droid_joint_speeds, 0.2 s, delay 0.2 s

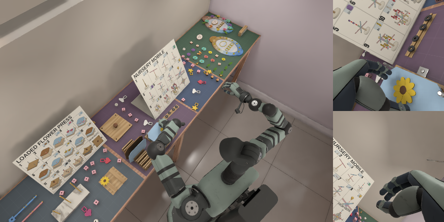R joints 149 102 89 139 70 15 -55, 420 -372 386, 71 0 -70, 70 0 71, 8, tips 12 29 104, 20 50 105, 5 49 105, -8 34 56. L joints 105 -2 66 80 60 18 -12, 561 -47 73, 0 0 -100, -100 8 0, 63, tips 13 -1 104, 20 -77 105, 5 -77 106, -8 -33 56. Torso joints 673. Base. Camera 29 432 1407, 40 -36 -84, -62 -78 4

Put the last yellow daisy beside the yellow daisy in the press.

[0.00, -0.01, 0.01, 0.01, 0.01, 0.00, 0.01, 0.90, 0.000, 0.000, 0.000, 0.000, 0.000, 0.000, 0.000, 0.000, 0.000, 0.000, 0.000, 0.000, 0.15, 0.26, -0.04, 0.62, -0.01, 0.55, 0.34, 0.30, 0.002, -0.025, 0.000, 0.000, 0.021, 0.000, 0.000, 0.021, 0.000, 0.000, 0.000, 0.000, 0.000, 0.000, 0.000, 0.00]
